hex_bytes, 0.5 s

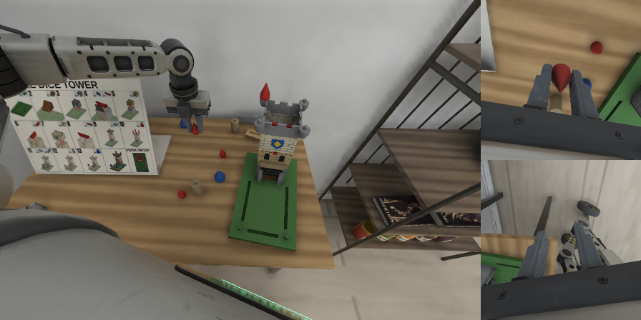R 399 288 57, 0 100 0, 27 0 -96, 33. L -140 387 419, 0 100 1, 100 0 -10, 23. Base. Head 20 53. Camera 528, 0 79 61, 100 0 0

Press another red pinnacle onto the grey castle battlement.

800800800800800800B32644B8A39C7FE808891FFF800800800800800
